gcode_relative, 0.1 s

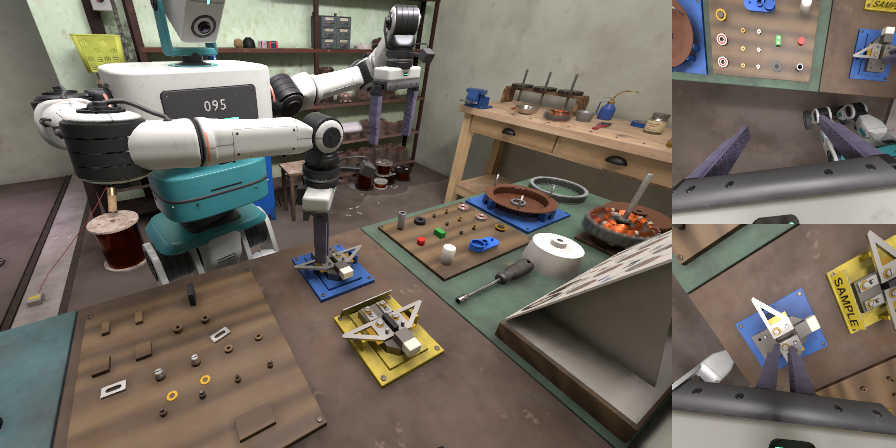R 422 66 43, 0 0 -100, 65 -76 0, 16. L 316 401 219, 0 0 -100, 0 -100 0, 128. Base. Camera 832 -282 444, -62 59 -52, 68 74 2

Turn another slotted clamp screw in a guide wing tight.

T1 G91 G1 X0.0 Y0.4 Z0.0 A0.1 B0.0 C-2.7 S8.7
